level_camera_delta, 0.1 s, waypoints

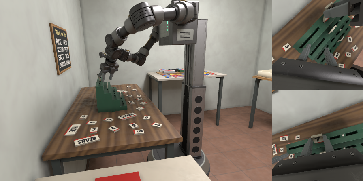R -275 191 1222, -61 77 -19, -14 13 98, 35. L -205 201 1105, -32 86 41, 78 -1 62, 47. Base. Camera 419, -1 25 97, 100 4 0

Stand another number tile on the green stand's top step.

R497506503499500503490 L500500501
